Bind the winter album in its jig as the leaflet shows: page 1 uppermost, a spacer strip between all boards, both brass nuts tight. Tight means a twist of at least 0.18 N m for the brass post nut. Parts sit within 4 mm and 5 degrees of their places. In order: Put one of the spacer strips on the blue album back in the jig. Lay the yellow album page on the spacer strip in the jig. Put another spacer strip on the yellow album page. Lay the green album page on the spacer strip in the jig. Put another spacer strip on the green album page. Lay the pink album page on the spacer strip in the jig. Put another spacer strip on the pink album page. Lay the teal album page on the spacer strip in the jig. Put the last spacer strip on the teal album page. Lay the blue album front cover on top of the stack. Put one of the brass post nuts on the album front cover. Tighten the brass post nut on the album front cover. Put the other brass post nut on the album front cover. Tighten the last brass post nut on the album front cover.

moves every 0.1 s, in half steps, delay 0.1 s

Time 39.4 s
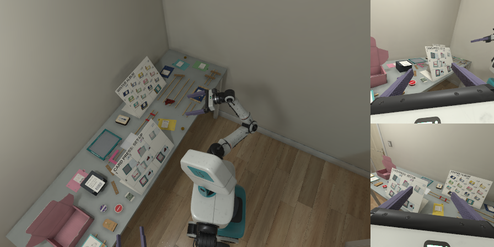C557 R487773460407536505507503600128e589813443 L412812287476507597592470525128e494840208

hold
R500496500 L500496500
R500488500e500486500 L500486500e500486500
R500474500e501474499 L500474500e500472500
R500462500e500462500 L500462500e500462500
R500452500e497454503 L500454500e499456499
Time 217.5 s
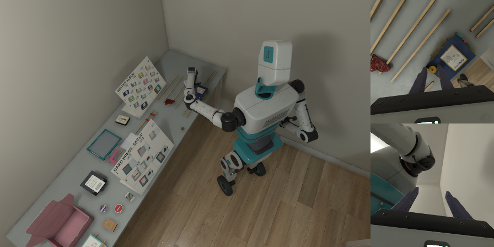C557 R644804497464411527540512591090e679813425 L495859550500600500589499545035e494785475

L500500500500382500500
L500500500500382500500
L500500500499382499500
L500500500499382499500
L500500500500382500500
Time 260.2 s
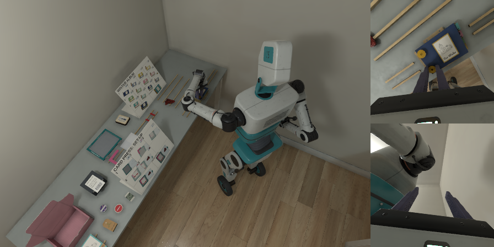C557 R644804497464411527540512591090e679813425 L509859543500600500588500547023e490784471

L500502503501618499500
L501502501501618499500
L501502501501618499500
L501502501501618499500
L501502501501618499500
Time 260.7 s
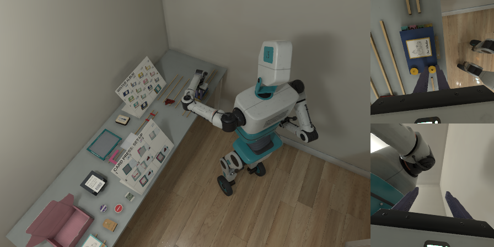C557 R644804497464411527540512591090e679813425 L509859543500600500581500442023e489782471

L501502501501618499500
L501502501501618499500
L501502501501618499500
L501502501501618499500
L501502501501618499500
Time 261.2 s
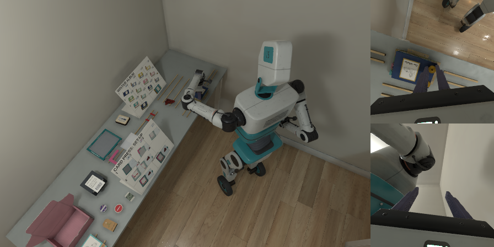C557 R644804497464411527540512591090e679813425 L509859543500600500484500401023e489781472

L501502501501618499500
L501502501501614499500
L500502500501602499500
L500502500501582499500
L500502500500548500500
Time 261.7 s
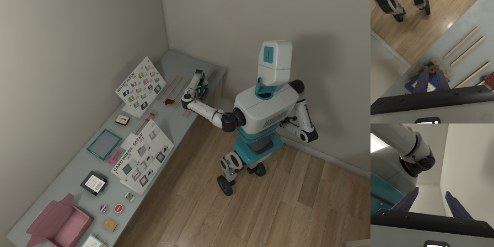C557 R644804497464411527540512591090e679813425 L509859543500600500406500466023e489779472

hold
hold
hold
L500502500500500500512
hold
hold
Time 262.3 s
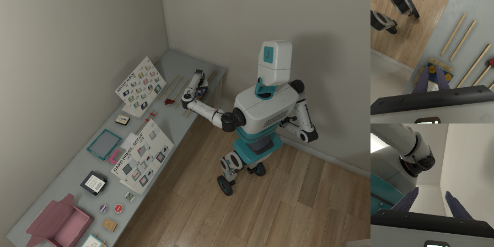C557 R644804497464411527540512591090e679813425 L509859543500600500401500487023e489779472

hold
hold
L500498500
L500498500500482500500
L500498500500450500500
L500500500500418500500
